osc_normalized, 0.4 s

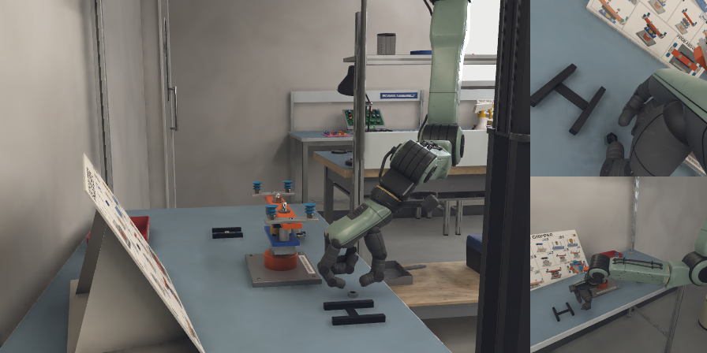R 347 435 18, 0 0 -100, 97 25 0, 13, tips 23 33 129, 24 80 131, 8 52 89, -13 48 80. Base. Camera 425 1383 389, 9 -98 -17, -100 -9 -1

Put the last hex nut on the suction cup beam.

[0.001, 0.002, -0.118, 0.000, 0.000, 0.000, 0.90, -0.006, 0.032, 0.000, 0.006, -0.044, 0.001, 0.000, 0.000, 0.000, 0.000, 0.000, 0.000, 0.000, 0.000, 0.000]
